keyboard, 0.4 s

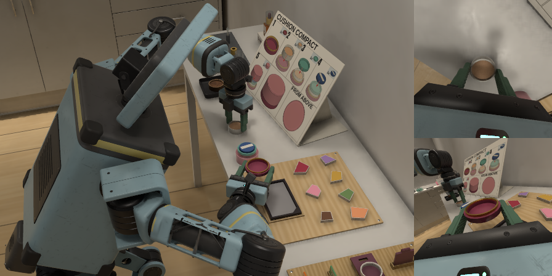R 90 1116 1278, 36 0 93, 93 1 -36, 70. L 38 1171 1571, 0 100 0, 69 0 -72, 56. Base. Camera 1196, -3 61 79, 100 5 0

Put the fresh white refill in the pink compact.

R> x10 L> r10 s1 x10
